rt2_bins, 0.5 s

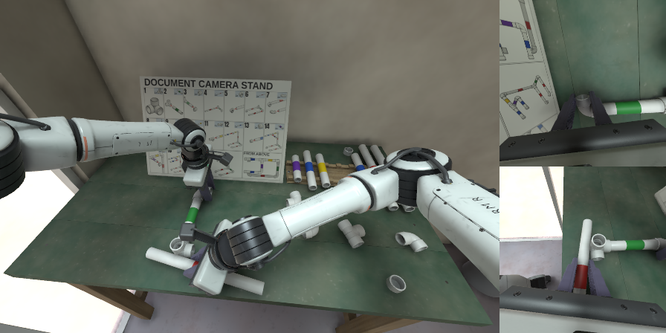R 353 92 22, 23 51 -83, 90 -44 -2, 26. L 582 45 21, 14 -5 -99, -95 27 -15, 33. Base. Head -10 44. Camera 151 -14 537, 71 -12 -69, -17 -98 0

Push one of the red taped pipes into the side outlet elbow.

0 141 124 128 128 128 128 254 122 130 128 128 128 128 255 128 128 128 128 128
